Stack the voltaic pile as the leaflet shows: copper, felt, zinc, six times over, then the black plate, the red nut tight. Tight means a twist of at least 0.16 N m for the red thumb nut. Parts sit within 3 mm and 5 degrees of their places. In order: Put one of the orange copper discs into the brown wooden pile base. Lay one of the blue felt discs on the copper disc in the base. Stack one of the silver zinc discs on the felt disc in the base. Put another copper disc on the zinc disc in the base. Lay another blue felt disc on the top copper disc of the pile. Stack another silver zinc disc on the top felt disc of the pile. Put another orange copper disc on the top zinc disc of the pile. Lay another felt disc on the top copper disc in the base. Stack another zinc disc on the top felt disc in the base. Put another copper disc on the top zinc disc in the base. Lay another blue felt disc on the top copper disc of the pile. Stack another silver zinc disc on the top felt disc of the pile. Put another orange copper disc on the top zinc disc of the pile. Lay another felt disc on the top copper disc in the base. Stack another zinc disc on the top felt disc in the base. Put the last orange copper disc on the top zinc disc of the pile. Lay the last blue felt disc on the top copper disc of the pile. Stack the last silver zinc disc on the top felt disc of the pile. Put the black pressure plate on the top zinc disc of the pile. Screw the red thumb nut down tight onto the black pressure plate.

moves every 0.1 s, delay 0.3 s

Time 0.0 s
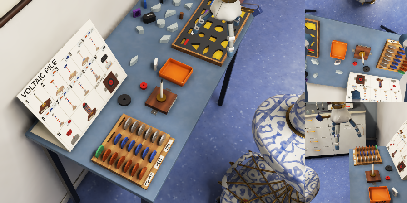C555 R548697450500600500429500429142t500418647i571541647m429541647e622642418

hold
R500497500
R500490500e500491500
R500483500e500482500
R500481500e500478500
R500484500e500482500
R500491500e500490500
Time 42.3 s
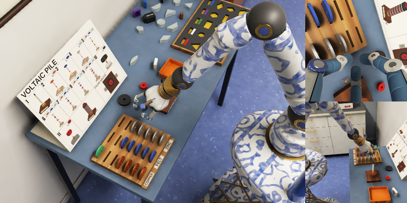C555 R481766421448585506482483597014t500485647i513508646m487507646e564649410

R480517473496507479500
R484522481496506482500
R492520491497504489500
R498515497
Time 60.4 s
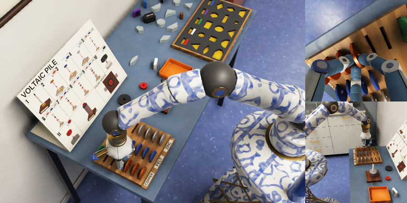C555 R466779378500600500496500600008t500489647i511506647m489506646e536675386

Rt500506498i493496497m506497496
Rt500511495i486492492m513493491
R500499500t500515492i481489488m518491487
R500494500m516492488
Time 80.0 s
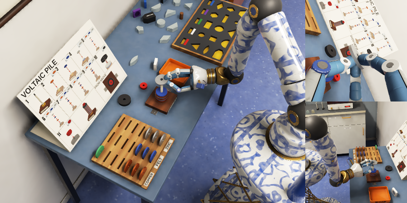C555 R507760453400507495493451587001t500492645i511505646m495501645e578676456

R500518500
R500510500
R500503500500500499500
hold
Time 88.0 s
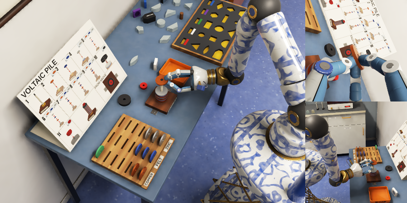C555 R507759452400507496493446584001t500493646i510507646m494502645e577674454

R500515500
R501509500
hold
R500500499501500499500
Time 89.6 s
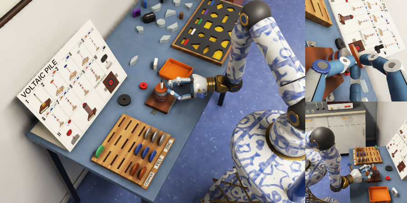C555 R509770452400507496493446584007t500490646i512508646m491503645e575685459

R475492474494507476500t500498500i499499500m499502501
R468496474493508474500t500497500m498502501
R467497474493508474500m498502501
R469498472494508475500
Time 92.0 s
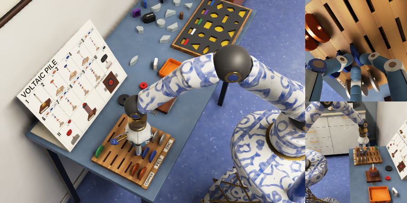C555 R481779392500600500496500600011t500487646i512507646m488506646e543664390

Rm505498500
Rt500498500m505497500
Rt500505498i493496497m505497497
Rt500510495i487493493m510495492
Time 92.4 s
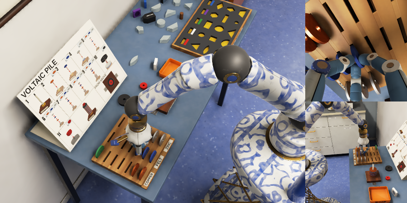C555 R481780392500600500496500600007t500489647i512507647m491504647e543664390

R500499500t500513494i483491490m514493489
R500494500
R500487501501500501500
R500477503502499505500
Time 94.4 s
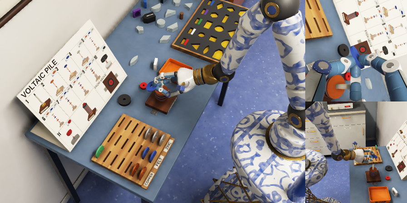C555 R500754443408538506489457590002t500492645i511506646m494502645e578650431

R500509516501495510500
R497506508
hold
R500501500
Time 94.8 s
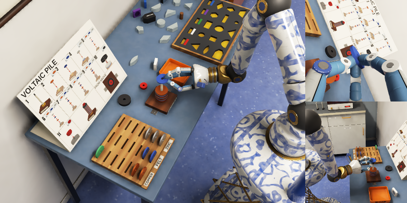C555 R508755451401510496492450586001t500492645i511506646m494502645e582667452

hold
hold
hold
hold
R501502500
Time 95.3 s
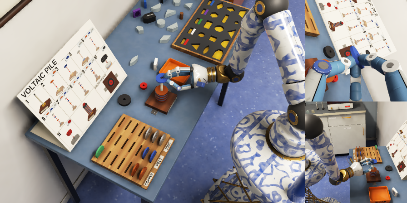C555 R507756453400507495492450586001t500492645i511506646m494502645e582671455

R501505499
R500507500
R500511500
R500515500
R500517500
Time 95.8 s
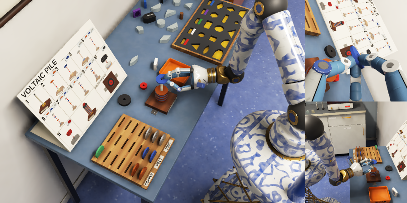C555 R507758453400507495492450586001t500492645i511506646m494502645e582672455

R500518500
R500518500
R500515500
R500508500
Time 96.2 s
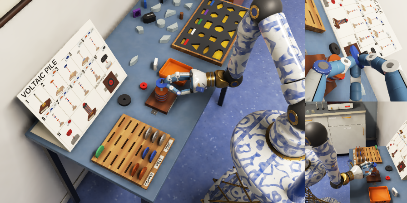C555 R507764453400507495492450586001t500492645i511506646m494502645e581678458

hold
hold
R501500500t500507497i489493494m510495494
Rt500502499i496498498m504498498
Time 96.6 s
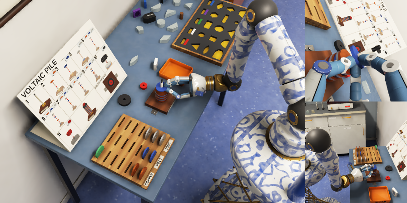C555 R507769453400507495492450586001t500492645i511506646m494502645e580684461

R501500500t500499500i501500500m499500500
R503500500i501501500m499501500
R507499500t500498500i501501500m499501500
R510497499500501499500t500498499i501501499m498501499
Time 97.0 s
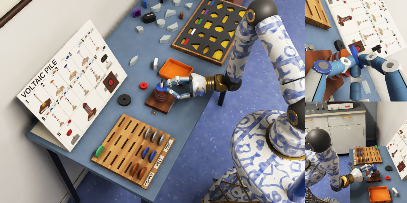C555 R507769453400507495492450586003t500491646i511506646m494502646e580684461

R508491494498503493500t500497499i502501499m498502499e499475488
R504485488497505485500t500497500i501501500m495503500
R493487481496507479500i500500501m496503501
R484492478495508476500t500498501m497503501
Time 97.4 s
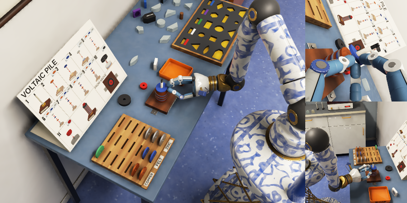C555 R511768452401512497492452587008t500488645i513507646m491504645e581679459

R479495477495508475500t500498501m498502501
R478497477495508475500
R479498476494508475500
R479498475494508475500
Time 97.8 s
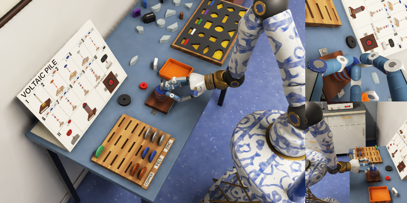C555 R507765444409540505487460591013t500486646i514508647m488507646e577662445

R481498474494508475500
R484499472494508474500
R486501470493508474500
R487503467493507475500
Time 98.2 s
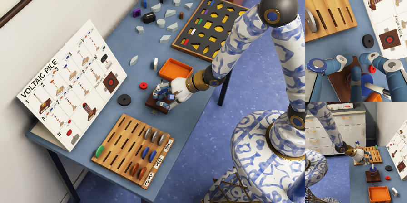C555 R498765434430571510486473595014t500485646i513507647m487508646e574647422

R488506468493507475500
R489509470493507474500
R489515476494506474500e463526493
R491521482494505477500
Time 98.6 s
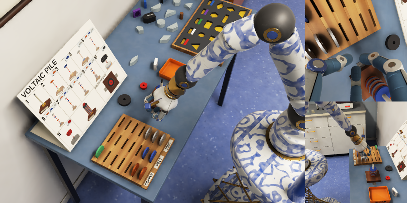C555 R493767419462592507489488599014t500485646i513507647m487508646e568645406

R495521490496503486500
R499516497499501494500
R501509500
hold
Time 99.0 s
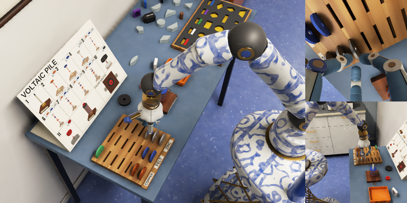C555 R490774409497600500495500600014t500485646i513507647m487508646e553655401

hold
hold
R501504501t500504500i495497500m504498500
R501508501
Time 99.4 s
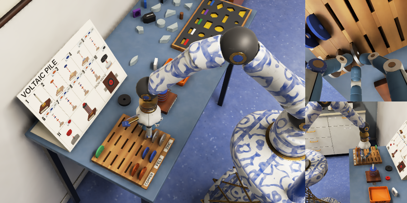C555 R490778409500600500496500600014t500485646i513507647m487508646e549659401

Rt500504500i495497499m504498500
Rt500501500i497499499m501499500
Rt500505497i490495494m507496495
R500501500t500511494i484491490m514493491
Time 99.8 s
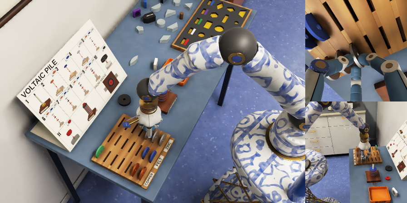C555 R490780409500600500496500600009t500488646i511506648m489506647e548660401

Rt500514492i480488486m518491488
Rt500512493i481487486m515495491
Ri480486486m513497493
R500498500t500511494i481487486
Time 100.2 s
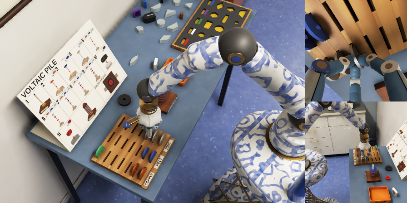C555 R490780409500600500496500600002t500491645i509506647m493502644e548660401

R500493500i482487487
R501488500500500501500m513498493
R501480502502500506500i481486486
R501473506504499512500
R499470514506497518500t500510494m514494491
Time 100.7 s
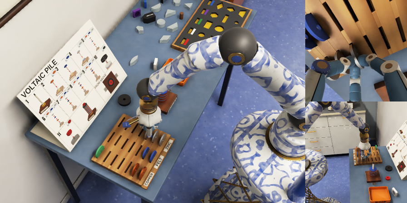C555 R490779409500600500496500600001t500491645i509506646m494502644e548659401

R498471524509495522500
R499475534510495523500
R500479540509494523500
R502484541508493524500
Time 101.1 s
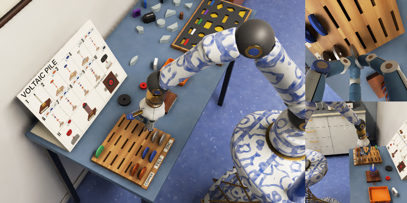C555 R489768412482598505494493600001t500492645i509506646m494501644e558650399

R506489541508493524500
R512493535508492524500
R518495528508491524500e514505534
R524497520507491524500
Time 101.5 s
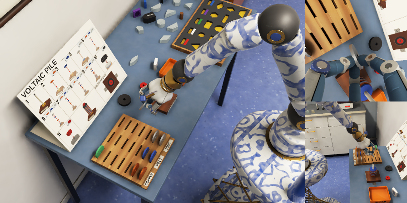C555 R488758431444582515490476596001t500491645i509505646m493500643e573643409

R528498514505490524500
R530499512504489525500
R530500511504489525500
R525503514503489525500
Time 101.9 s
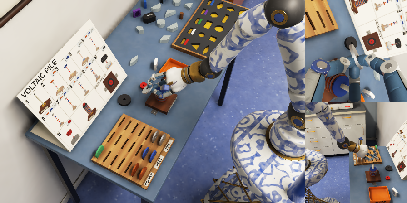C555 R494755442420559515489462592001t500491645i509505646m493500643e577645420

R517505517502489524500
R507508517502492518500
R499509514501495511500
R497506508
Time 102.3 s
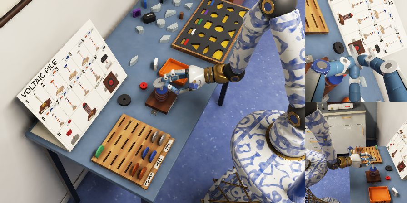C555 R506753447403526503491453588001t500491645i509505646m493500643e580657442

hold
hold
hold
R500501500504500501500
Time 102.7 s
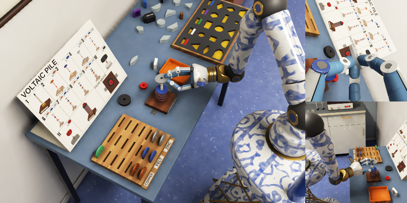C555 R507756453400508495492451587001t500491645i509505646m493500643e581670454

R501501500508500501500
R501503500506500500500
R501506500
R500511500
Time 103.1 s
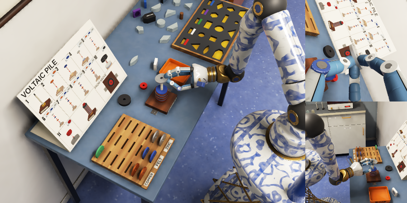C555 R507756453400507496493448585001t500491645i509505646m493500643e581671454

R500514500
R500516500
R500516500t501510495i480487485
R500515500
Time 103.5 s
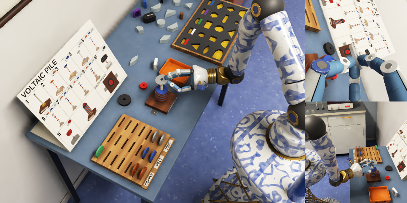C555 R507759453400507496493444582001t500491645i509505646m493500643e580674455

R500513500t500511494
R500508500i481487486
hold
hold
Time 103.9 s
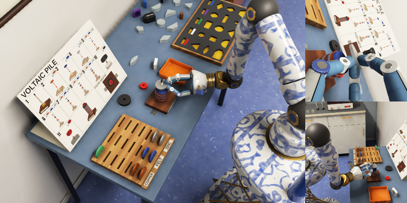C555 R507766453400507496493444583001t500491645i509505646m493500643e578681459

hold
R501499500t500506497i490493494m508498496
Rt500501500i499500500m501500500
R502500500t500499500i501500500m499500500
